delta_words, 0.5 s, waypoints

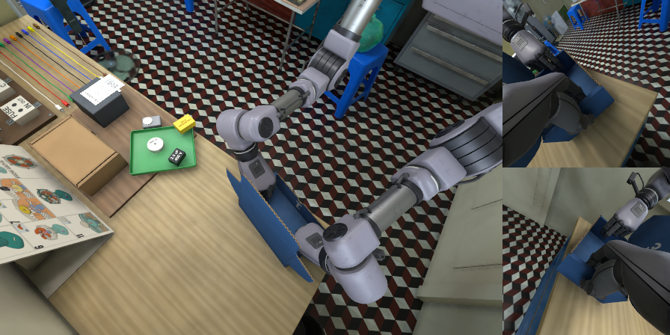R 66 666 273, -2 100 0, 64 1 -77, 4, tips 15 44 122, 22 62 124, 5 62 123, -12 43 55, -28 40 51. L 195 664 99, 5 99 -12, 45 -13 -88, 7, tips 16 -37 123, 22 -60 125, 5 -57 123, -12 -43 55, -28 -40 50. Base. Camera 1506, 5 89 45, 100 -6 0

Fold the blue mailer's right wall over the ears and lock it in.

R right 3 down 2 away 1 tipaway 1 tipright 1 close 4t506534479i498480492m500485493r500500502l500499500 L right 1 up 31 near 1 tipaway 0 open 18t499513501i501489500m500488500r500502505l500501504 B499501500
